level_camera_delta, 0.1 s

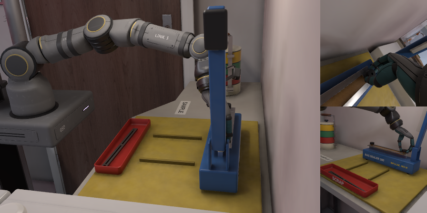R 119 377 681, 0 100 1, 9 1 -100, 20, tips 13 23 104, 18 55 104, 3 55 105. Base. Camera 491, -3 39 92, 100 7 0

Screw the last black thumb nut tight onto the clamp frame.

R498500500499449500499t503501499i501503500m500501499 B500500500
